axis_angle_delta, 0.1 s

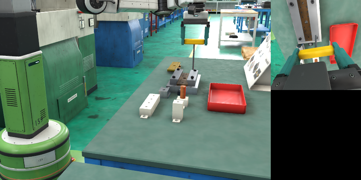R 790 -10 210, 0 0 -100, 99 10 0, 83. Base. Camera 911 -1238 398, -28 91 -31, 96 29 -1

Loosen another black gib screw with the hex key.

position: -0.2 4.9 0.2; rotation: 0.00 0.00 -1.00 9.5; gripper: 7.3
base: 0.0 0.0 0.0
